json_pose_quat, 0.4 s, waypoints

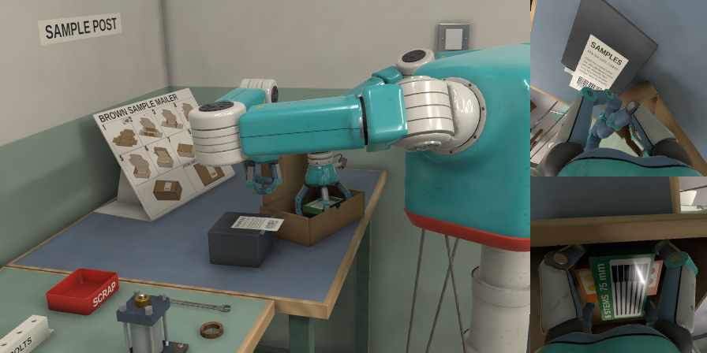R 448 17 18, -8 1 -100, -73 68 7, 102, tips 0 -58 123, 58 0 123, 0 57 123, -57 0 123. L 447 233 126, -1 4 -100, 95 31 1, 0, tips 0 -23 85, 3 0 109, 0 -7 110, -91 0 112. Base. Camera -445 1093 554, 68 -67 -30, -71 -70 -4
{"right": {"position": [0.448, 0.017, 0.018], "rotation": [0.036, 0.402, -0.915, -0.020], "gripper": 0.102, "thumb": [0.000, -0.058, 0.123], "index": [0.058, 0.000, 0.123], "middle": [0.000, 0.057, 0.123], "ring": [-0.057, 0.000, 0.123]}, "left": {"position": [0.447, 0.233, 0.126], "rotation": [0.015, -0.587, -0.810, -0.015], "gripper": 0.000, "thumb": [0.000, -0.023, 0.085], "index": [0.003, 0.000, 0.109], "middle": [0.000, -0.007, 0.110], "ring": [-0.091, 0.000, 0.112]}, "base": [0.000, 0.000, 0.000]}

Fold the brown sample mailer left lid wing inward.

{"right": {"position": [0.448, 0.016, 0.012], "rotation": [0.045, 0.403, -0.914, -0.024], "thumb": [0.000, -0.057, 0.123], "index": [0.057, 0.000, 0.123], "ring": [-0.060, 0.000, 0.123]}, "left": {"position": [0.471, 0.214, 0.125], "rotation": [0.014, -0.535, -0.845, -0.007], "index": [-0.008, 0.000, 0.098], "middle": [0.000, 0.006, 0.099], "ring": [-0.099, 0.000, 0.105]}}
